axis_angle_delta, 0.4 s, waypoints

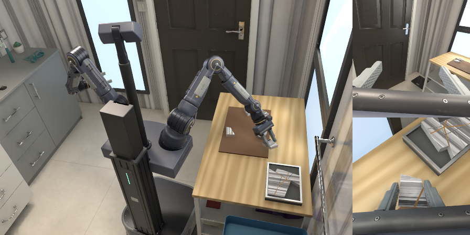R 256 -644 853, -28 -57 -77, -90 44 0, 47. L 275 414 1075, 83 -56 -7, -56 -83 3, 110. Base. Camera -982 -775 2060, 67 38 -64, 42 -90 -10

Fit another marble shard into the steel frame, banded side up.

right position: -6.0 -8.5 0.0; rotation: -0.01 0.00 -1.00 27.5; gripper: 3.7
left position: 0.0 0.0 0.0; rotation: 0.01 -0.94 0.34 0.1
base: 0.0 0.0 0.0
